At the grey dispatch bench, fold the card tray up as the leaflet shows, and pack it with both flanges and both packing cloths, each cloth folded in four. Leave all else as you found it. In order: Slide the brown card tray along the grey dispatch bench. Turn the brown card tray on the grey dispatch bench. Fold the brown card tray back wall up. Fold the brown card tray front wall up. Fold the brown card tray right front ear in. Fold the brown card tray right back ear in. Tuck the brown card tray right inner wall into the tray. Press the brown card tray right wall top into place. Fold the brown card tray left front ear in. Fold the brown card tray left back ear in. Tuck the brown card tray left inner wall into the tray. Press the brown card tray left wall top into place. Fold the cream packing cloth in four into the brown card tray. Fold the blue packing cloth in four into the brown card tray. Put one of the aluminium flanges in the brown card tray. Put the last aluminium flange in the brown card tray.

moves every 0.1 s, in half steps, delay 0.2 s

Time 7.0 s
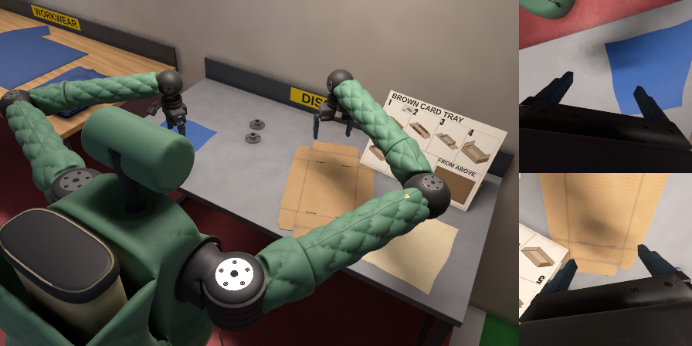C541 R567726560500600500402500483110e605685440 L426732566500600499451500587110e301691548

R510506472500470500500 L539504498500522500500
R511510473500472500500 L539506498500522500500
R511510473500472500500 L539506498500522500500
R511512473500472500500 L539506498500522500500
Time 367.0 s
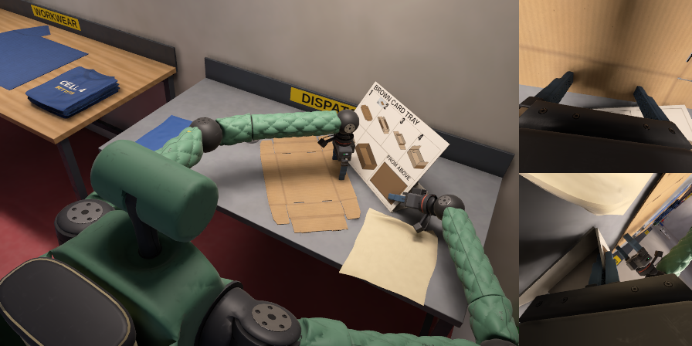C541 R616757516444545570420450467003e629727352 L578764561500600501494499600110e453707536

hold
L498504497500502500500
L494504487500510500500
L491504475500520500500
L487504458498530501500
R497496502503502498500 L484502448498536501500
L487502444498538501500e502508499
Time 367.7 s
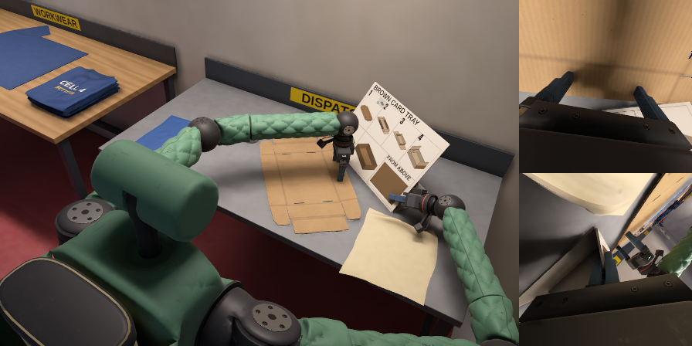C541 R617757515443545569420450467003e629727352 L577764558501600502502498600110e451708536

L489500447497536499500e502506499
L489500452497532499500e499508498
L488500457497530499500e503510498
R496498505 L490500463497526499500
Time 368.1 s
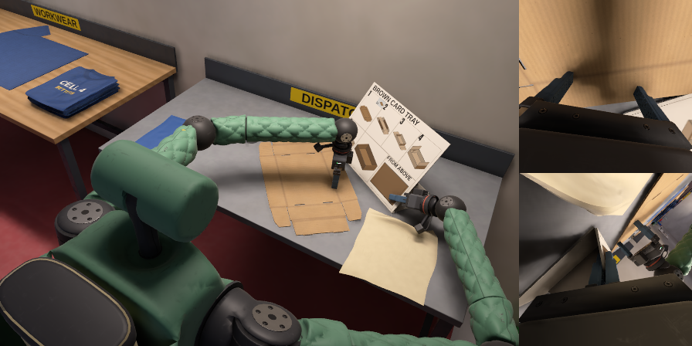C541 R617757515443543570421449466003e629728351 L574765548501600503527497596110e447707538

L492500469498520501500
L494500480498514501500
L497500485498510501500
hold
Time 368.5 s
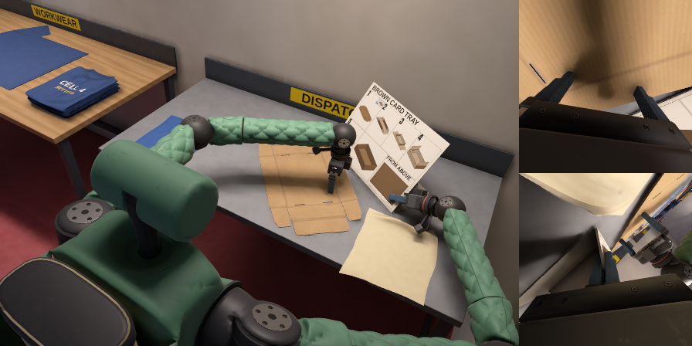C541 R617757515443543570421450466003e629728351 L573765542502600504542495591110e444707539

L497500495500502500500
L498502497502502499500
L497504499
L497506499502502499500
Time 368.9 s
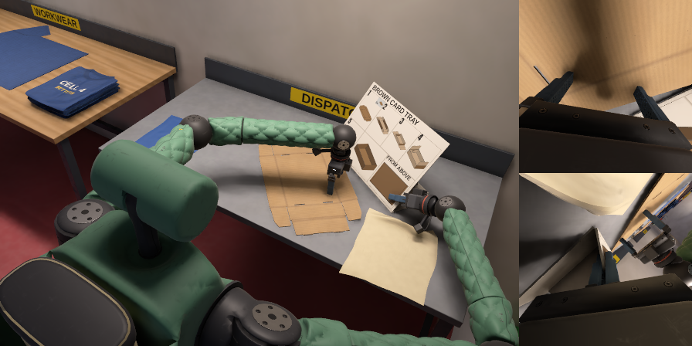C541 R617757515443543570421450466003e629728351 L572765541502600506544494590110e444707539

L498510501
L498512501503500498500
L498516501
L498518501505502497500
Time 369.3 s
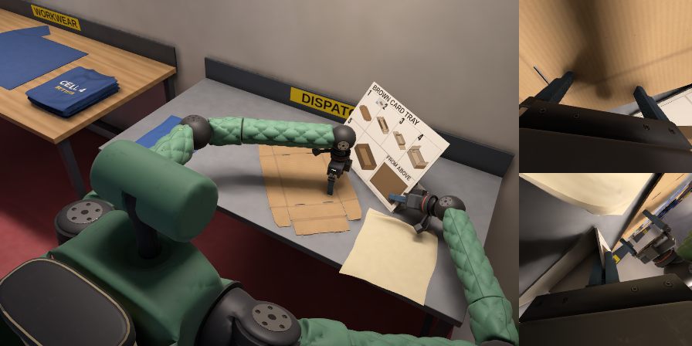C541 R617757515443543570421450466003e629728352 L573765541503600506544493589110e444708539

hold
hold
hold
hold
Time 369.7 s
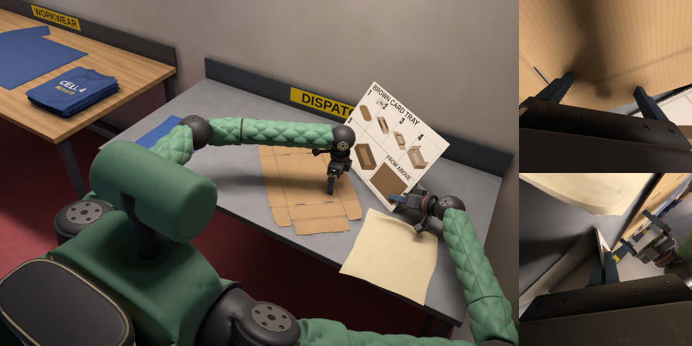C541 R616757515443543570421450466003e629728352 L573765541504600506544493589109e444708539

L497520502
hold
hold
hold
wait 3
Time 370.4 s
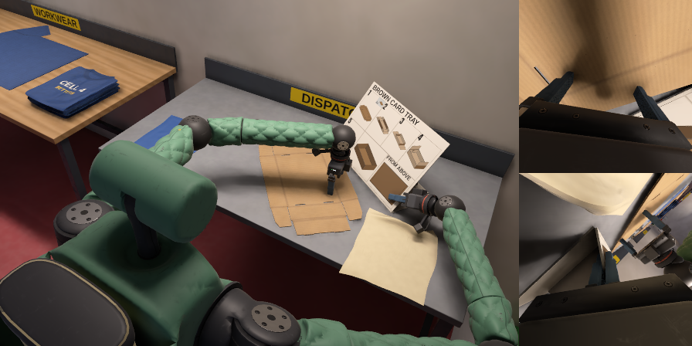C541 R617757515443543570421450466003e629728352 L573765541504600506544493589109e444708539

hold
hold
hold
hold
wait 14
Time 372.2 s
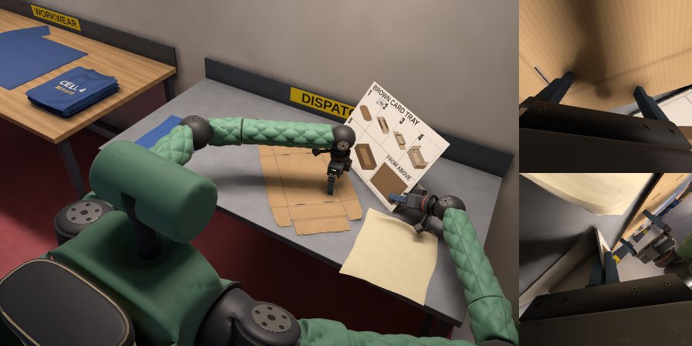C541 R617757515443543570421450466003e629728352 L573765541504600506544493589109e444708539

hold
hold
hold
hold
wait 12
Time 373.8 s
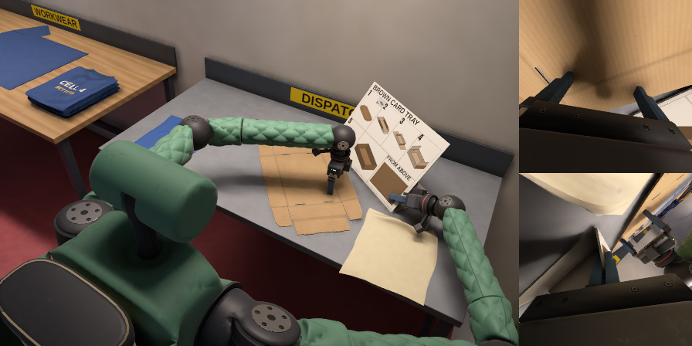C541 R617757516443543570420450466003e629728352 L573765541503600506544493589110e444708539

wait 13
R497498502 L497518502506500498500
R495498503 L497520502
hold
R492500503
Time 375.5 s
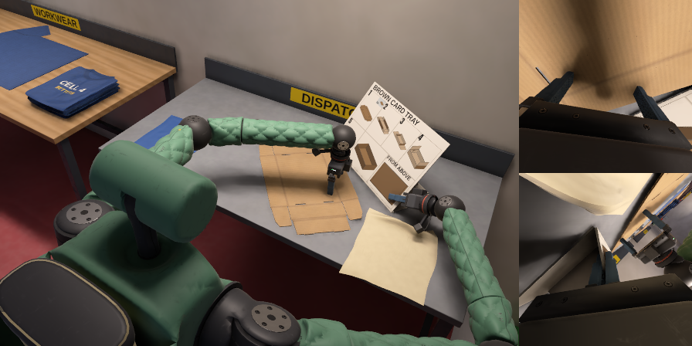C541 R617757516443543570420450466003e629728352 L573765541503600506544493589110e444708539

R489500502
R488500503 L497520502507498496500
hold
R489500505
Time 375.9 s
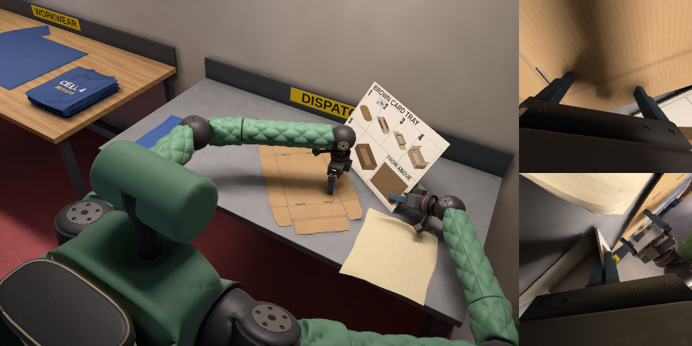C541 R617757516443543570420450466003e629728352 L573765541503600506544493589109e444708539

R489498505
hold
R489500505
hold
hold
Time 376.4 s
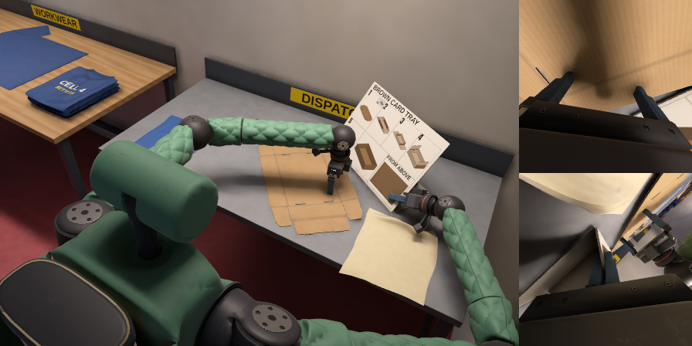C541 R616757516443543570420450467003e629728352 L573765541503600506544493590109e444708539

R489500505
hold
hold
R489500505
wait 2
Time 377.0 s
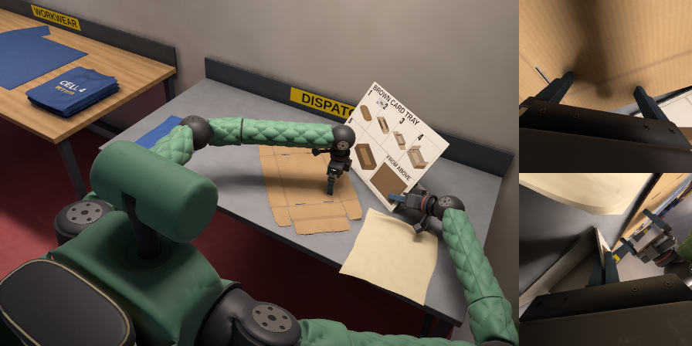C541 R616757516443543570420450467003e629728352 L572765541503600506544493590109e444708539

hold
hold
hold
hold
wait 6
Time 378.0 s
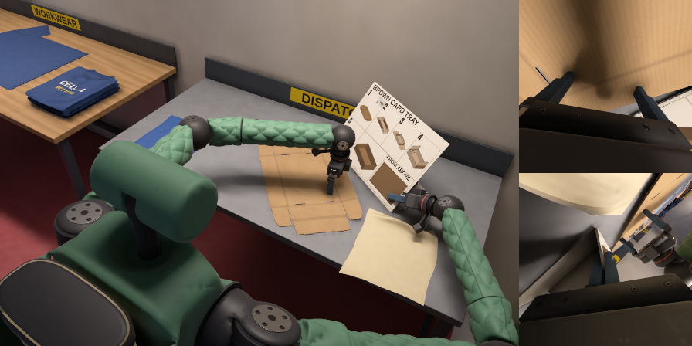C541 R616757516443543570420449467003e629728352 L572765541503600506544493590109e444708539

hold
hold
hold
hold
hold
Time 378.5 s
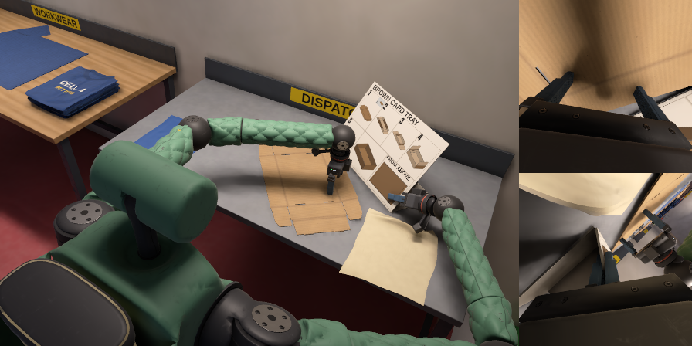C541 R616757516443543570420450467003e629728352 L572765541503600506544493590109e444708539

hold
R492498506 L498522504508498497500
R489500505
R489500505
R489500505
R487498506
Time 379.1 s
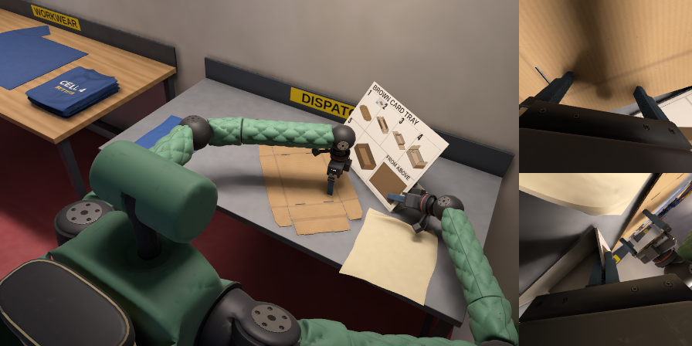C541 R616757516443543570420450467003e629728352 L572765541503600506543493590110e444708539

hold
R486500507 L497522502507498496500
hold
R486500507 L497522502508496497500
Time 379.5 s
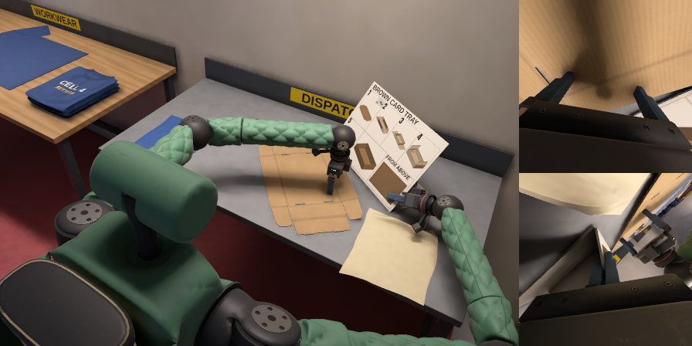C541 R615757516444543570420450467003e629728352 L572765541503600506543493590110e444708539

hold
hold
hold
hold
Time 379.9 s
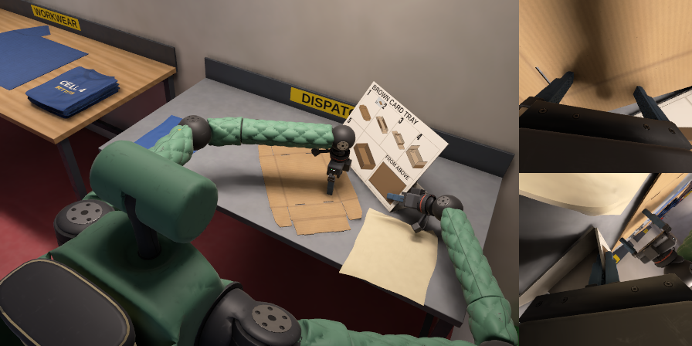C541 R615757516444543570420450467003e629728352 L572765541503600506542493590109e443708539

hold
hold
L499524503
hold
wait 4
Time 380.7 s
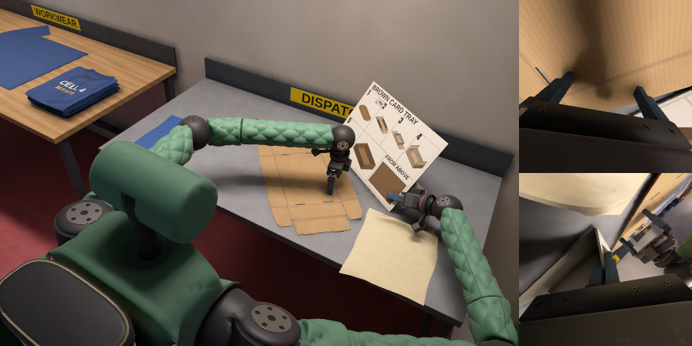C541 R615757516443543570420449467003e629728352 L572765541503600506542493590110e444708539

hold
hold
hold
hold
hold
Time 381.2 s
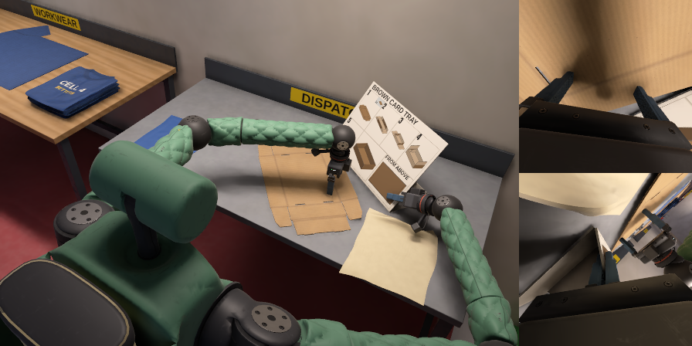C541 R615757516444543570420449467003e629728352 L572765541503600506542493590110e444708539

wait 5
R489500505
hold
hold
hold
hold
L499522503507500496500
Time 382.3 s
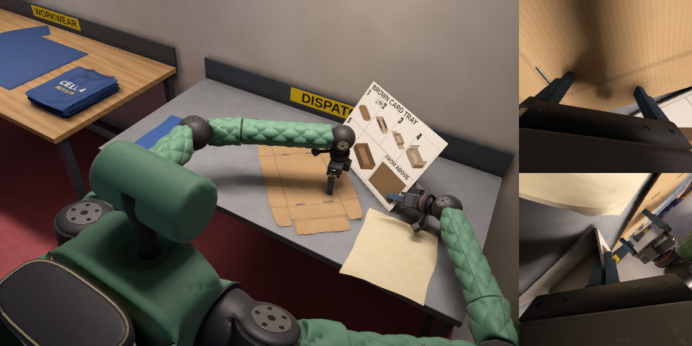C541 R615757516444543570420449467003e629728352 L572765541503600506542493591110e444708539

hold
hold
hold
hold
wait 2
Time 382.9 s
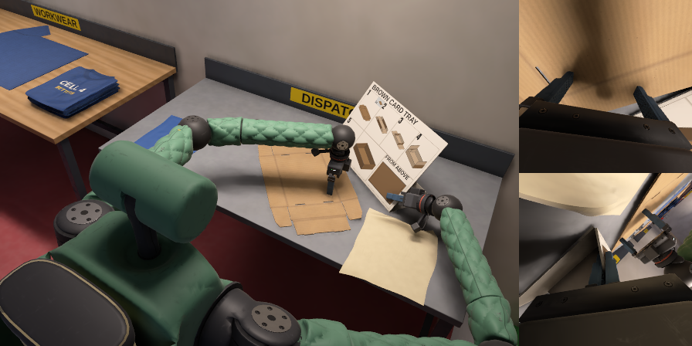C541 R615757516443543570420449467003e629728352 L572765541503600506542494591110e443708539

hold
hold
hold
hold
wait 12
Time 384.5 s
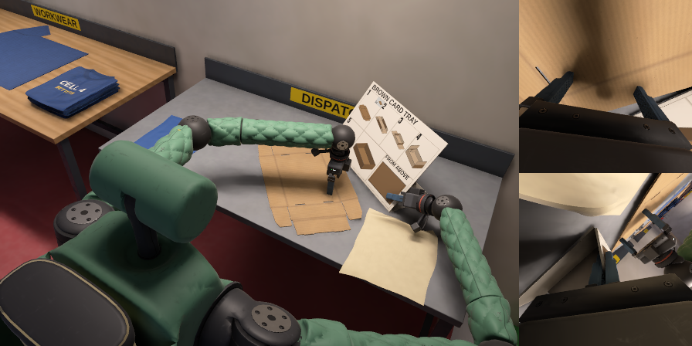C541 R615757516444543570420449467003e629728352 L572765541503600506542494591110e443708539

R489500505
L499522503508498497500
R486500504
hold
R487500506 L499522503507498496500
R486500507
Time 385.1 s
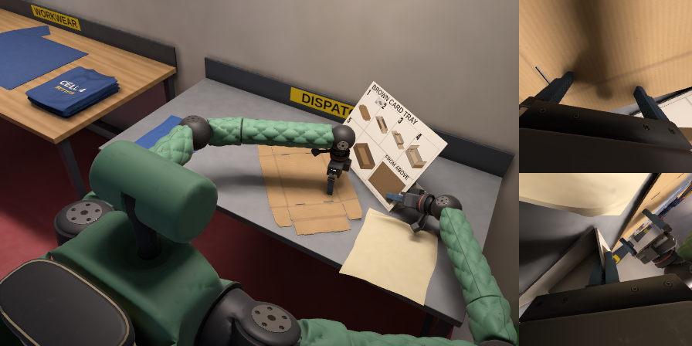C541 R615757516444543571420450467003e629728352 L572765541502600506542494591110e444708539

hold
L498522501507496496500
R484500508
R483500507e503490522
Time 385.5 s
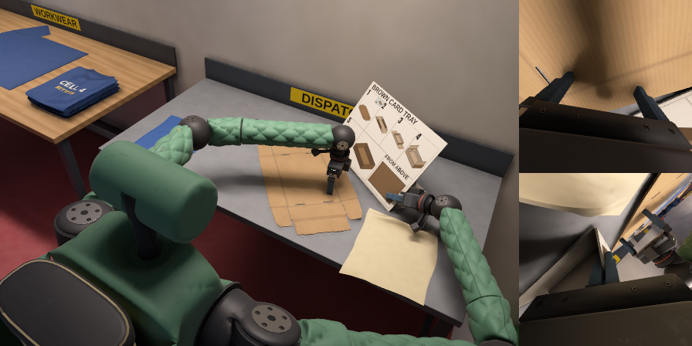C541 R614757516444543570420450467003e629728352 L572765541503600506542493591110e443708539

R483500507e502490518 L499522503
Re499500520
Re496508519
hold
